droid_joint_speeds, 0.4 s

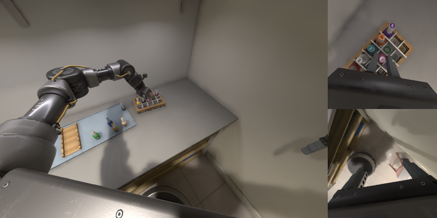R joints -15 116 12 120 -73 19 129, 364 -518 229, 0 0 -100, 0 -100 0, 110. L joints 85 30 -95 71 -57 -7 -78, 709 235 83, 39 -19 -90, -45 -89 0, 24. Torso joints 720. Base. Head 10 48. Camera 128 14 615, 66 12 -74, 17 -98 0

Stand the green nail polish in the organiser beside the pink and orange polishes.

[0.00, 0.00, 0.00, 0.01, 0.00, 0.00, 0.01, 0.00, 0.17, 0.28, 0.09, 0.46, -0.23, 0.00, 0.15, 0.72, 0.000, 0.000, 0.000, 0.000, 0.00, 0.00]
